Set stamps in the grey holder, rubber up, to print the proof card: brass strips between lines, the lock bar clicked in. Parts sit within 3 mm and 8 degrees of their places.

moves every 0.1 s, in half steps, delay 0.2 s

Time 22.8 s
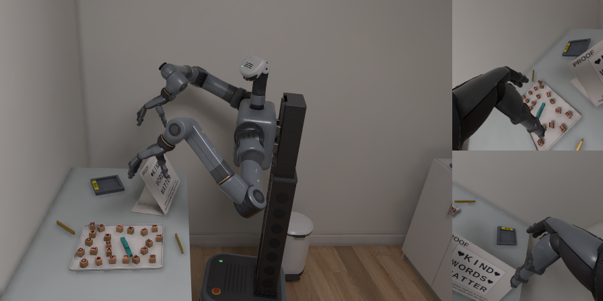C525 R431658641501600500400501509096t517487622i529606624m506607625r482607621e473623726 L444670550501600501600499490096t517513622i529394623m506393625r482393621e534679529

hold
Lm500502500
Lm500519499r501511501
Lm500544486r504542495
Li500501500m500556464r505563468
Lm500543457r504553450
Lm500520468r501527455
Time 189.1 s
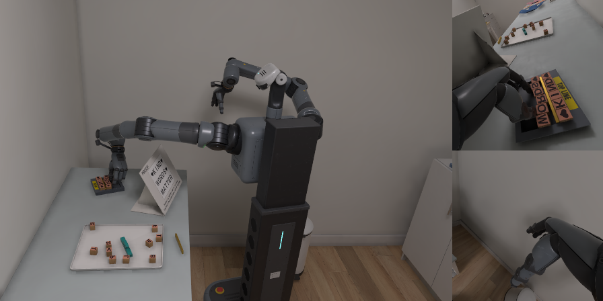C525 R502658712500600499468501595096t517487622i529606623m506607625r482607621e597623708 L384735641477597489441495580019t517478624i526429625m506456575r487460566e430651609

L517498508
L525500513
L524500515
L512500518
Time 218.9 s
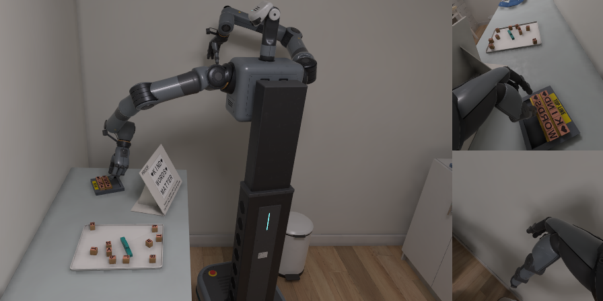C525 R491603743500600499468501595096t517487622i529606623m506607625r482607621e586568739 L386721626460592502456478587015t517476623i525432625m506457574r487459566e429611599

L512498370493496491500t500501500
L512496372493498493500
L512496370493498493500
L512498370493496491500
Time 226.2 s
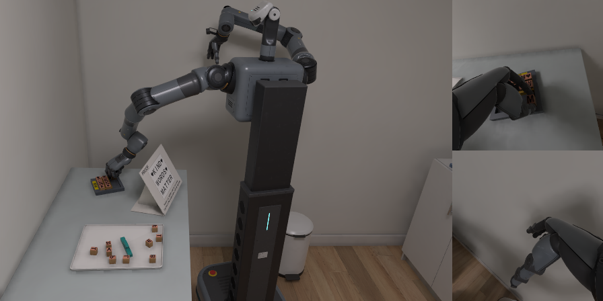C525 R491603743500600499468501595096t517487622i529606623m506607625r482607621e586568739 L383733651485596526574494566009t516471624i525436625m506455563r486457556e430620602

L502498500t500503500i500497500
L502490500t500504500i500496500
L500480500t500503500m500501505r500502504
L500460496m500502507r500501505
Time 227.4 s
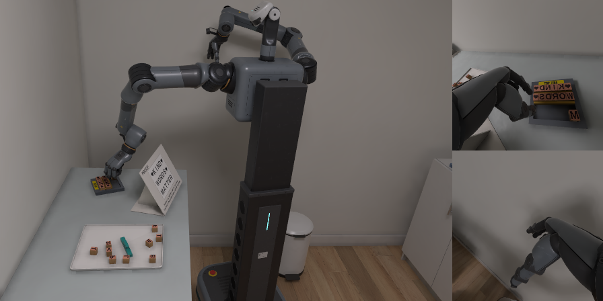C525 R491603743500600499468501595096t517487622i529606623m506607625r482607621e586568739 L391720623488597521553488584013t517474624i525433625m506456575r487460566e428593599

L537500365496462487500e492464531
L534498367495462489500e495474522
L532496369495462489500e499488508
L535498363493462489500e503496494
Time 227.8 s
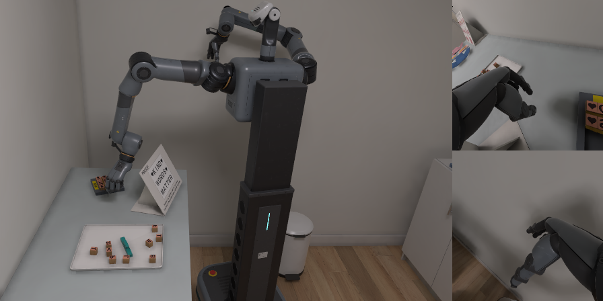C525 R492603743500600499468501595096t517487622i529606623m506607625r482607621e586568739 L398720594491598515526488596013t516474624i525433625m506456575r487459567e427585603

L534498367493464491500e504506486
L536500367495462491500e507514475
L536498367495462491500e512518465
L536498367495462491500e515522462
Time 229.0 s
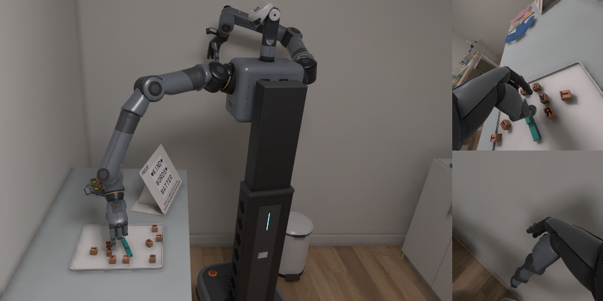C525 R491603743500600499468501595096t517487622i529606623m506607625r482607621e586568739 L417725523500600501457500590013t516474624i525433625m506456575r487459567e438602583

hold
hold
hold
L497504496
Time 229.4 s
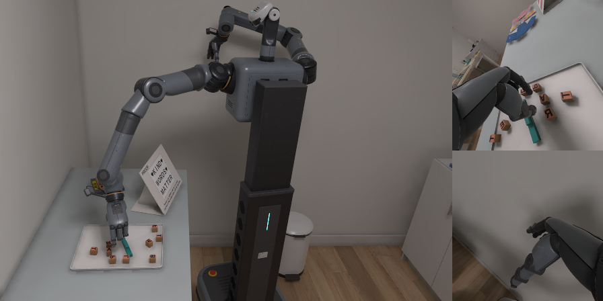C525 R492603743500600499468501595096t517487622i529606623m506607625r482607621e586568739 L417725523500600500457500590013t516474624i525433625m506456575r487459567e438602583

L491510493
L488520486
L486526484
L489528489
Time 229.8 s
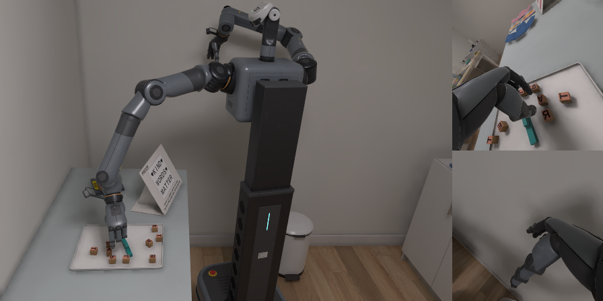C525 R492603743500600499468501595096t517487622i529606623m506607625r482607621e586568739 L415728521500600500457500590013t516474624i525433625m506456575r487459567e439606582

L495526493t500497500i499504500
L498520498t500495500i499506500
L500514500
Lt500498500i500502500
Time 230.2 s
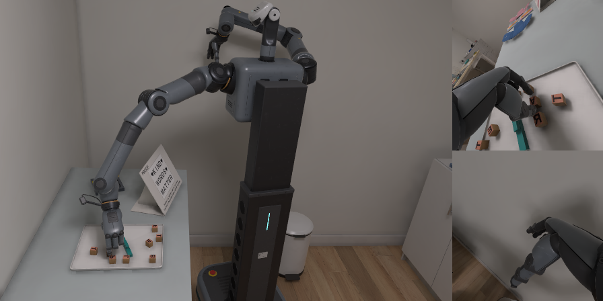C525 R491603743500600499468501595096t517487622i529606623m506607625r482607621e586568739 L414732520500600500457500590010t516472624i525436625m506456575r487459567e442614580

Lt501496499i500505498m500500499r500500499
Lt501492498i499509497m500500497r500500497
Lt502490497i499511496
Lm500500497r500500497
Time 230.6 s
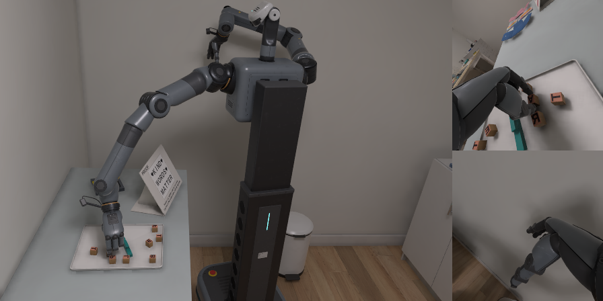C525 R491603743500600499468501595096t517487622i529606623m506607625r482607621e586568739 L414733519500600500457500590007t516471624i525438625m506456573r487459565e443615580

Lt502489497m500500497r500500497
Lm500500497
Lm500500497r500500497
L500494500
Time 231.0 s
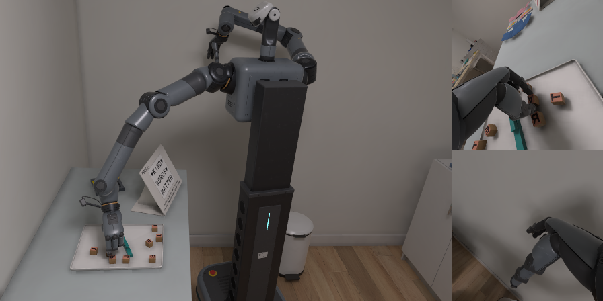C525 R491603743500600499468501595096t517487622i529606623m506607625r482607621e586568739 L414733520500600500457500590007t516470623i525438625m506456570r487459562e442615580

L500482500i499511497m500500497r500500497
L500464502
L500444504
L495440524502490500500m500500497r500499498
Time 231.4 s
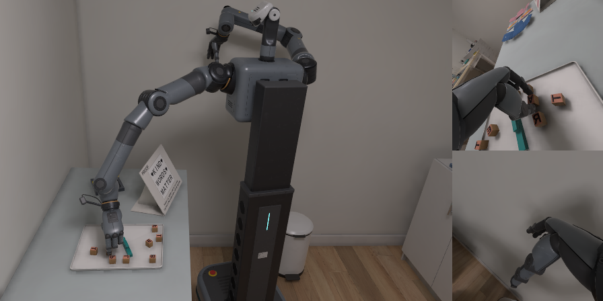C525 R491603743500600499468501595096t517487622i529606623m506607625r482607621e586568739 L414729520500600500457500590007t516470623i525438625m506456567r487459559e441610581

L489452553502476500500
L479472588500464500500
L472488615500452498500m500499499r500499499
L468498633500444498500
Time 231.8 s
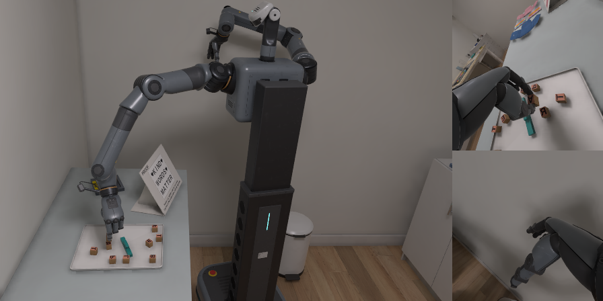C525 R492603743500600499468501595096t517487622i529606623m506607625r482607621e586568739 L412719530499600500444499583007t515470623i525438625m506456564r487458557e435599586

L467500637500442498500
L467502637502442500500
L467500637502442500500
L469500637502442498500
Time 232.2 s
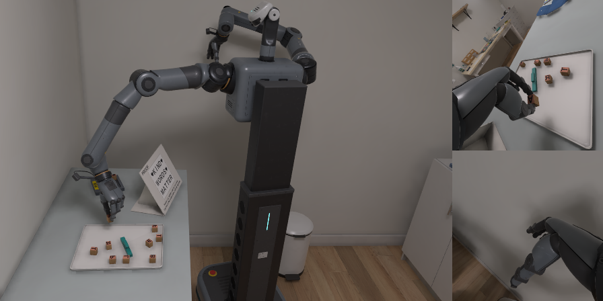C525 R491603743500600499468501595096t517487622i529606623m506607625r482607621e586568739 L405719559499600500415499553007t515470623i525438625m506455563r486458556e431599593

L467502637500442498500
L467502637500442500500
L467502635502442500500t504490497
L467500637502442500500
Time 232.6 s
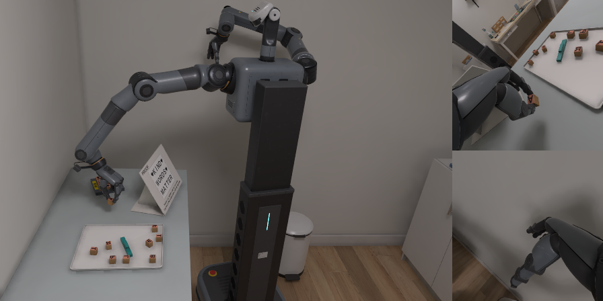C525 R491603743500600499468501595096t517487622i529606623m506607625r482607621e586568739 L398719588500600500401500512007t515470623i525438625m506455563r486458556e429605598

L469500635502444500500
L469500635502444500500
L469500635500442500500
L470506631500444500500
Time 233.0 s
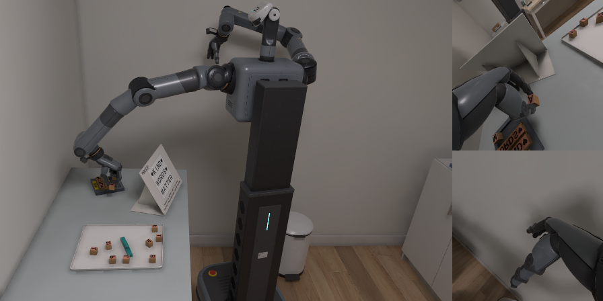C525 R492603743500600499468501595096t517487622i529606623m506607625r482607621e586568739 L391719617500600500405500470008t517471623i525438625m506455563r486458556e427612603

L469516625502446502500
L475522606502454500500
L483524574502468500500
L491518541500482502500
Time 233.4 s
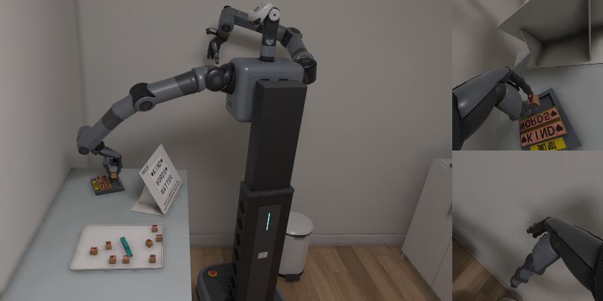C525 R491603743500600499468501595096t517487622i529606623m506607625r482607621e586568739 L385722644501600500423501436008t517471623i525438625m506455563r486458556e427620610

L498510514
L500502502
hold
hold
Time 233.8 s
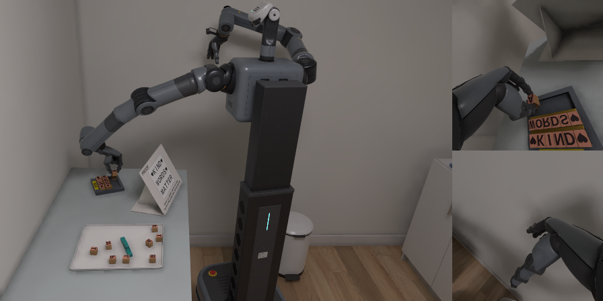C525 R492603743500600499468501595096t517487622i529606623m506607625r482607621e586568739 L383724649500600500428500430008t517471623i525438625m506455563r486458556e427623613

L496508498502506496500
L496514498505512493500
L498520500
L500524500
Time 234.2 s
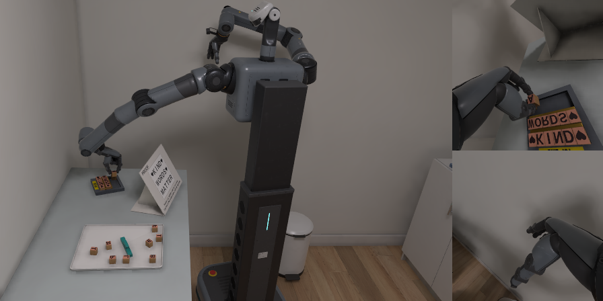C525 R492603743500600499468501595096t517487622i529606623m506607625r482607621e586568739 L383726649503600502426503433008t517471623i525438625m506455563r486458556e428629617

L505530495500498498500t501490498
L504526500500500500500e526552550
L501516510500502500500e514526536
L495506511500502502500e498498514
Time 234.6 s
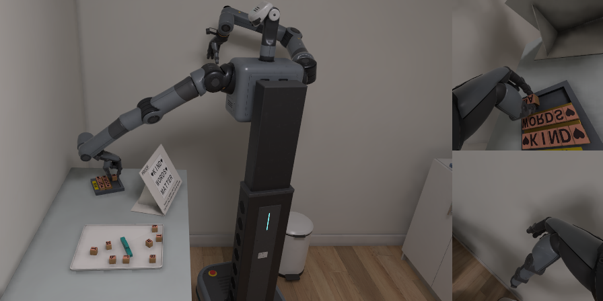C525 R491603743500600499468501595096t517487622i529606623m506607625r482607621e586568739 L384732649504600503425505434008t516471623i525439625m506455563r486458556e433639625

L495506505e491488505
L494504501e489486507
Le492490503
L496502500
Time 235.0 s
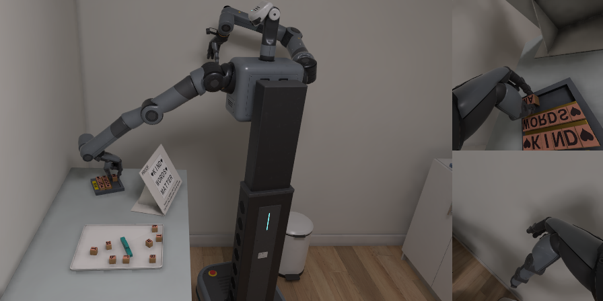C525 R491603743500600499468501595096t517487622i529606623m506607625r482607621e586568739 L383733651504600503424505435008t516471623i525439625m506455563r486458556e432638628

hold
L500502500
hold
hold
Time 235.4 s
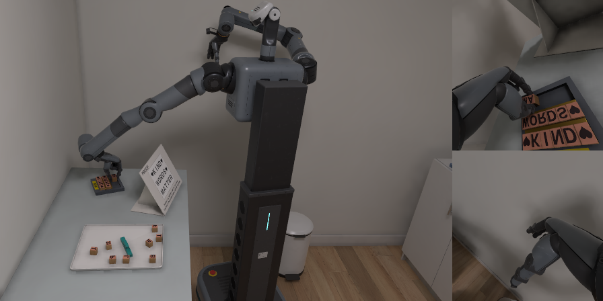C525 R492603743500600499468501595096t517487622i529606623m506607625r482607621e586568739 L383733650503600503424504435008t516471623i525439625m506455563r486458556e431638628

L500500500t502492498i499508497
L500498500t501497499i500503499
L502498500t500501500i500499500
L504500502t500502500i500499500
L504500502t500502500i500498500
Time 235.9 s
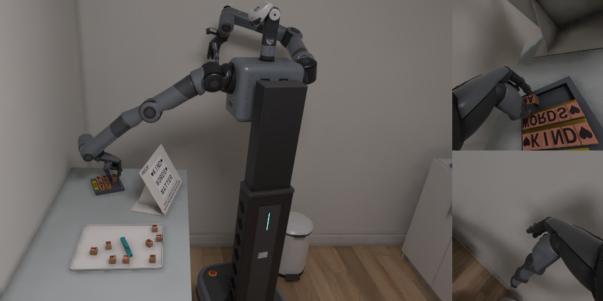C525 R491603743500600499468501595096t517487622i529606623m506607625r482607621e586568739 L383733651503600503424504435009t516471623i525437625m506455563r486458556e431637628

L504498500t500503500i500498500e491484493
L502494500t500506500i501493500m500500502r500501502e485474488
L500484500t500504500i500495500m500501506r500501505e479460487
L500466498m500502507r500501505
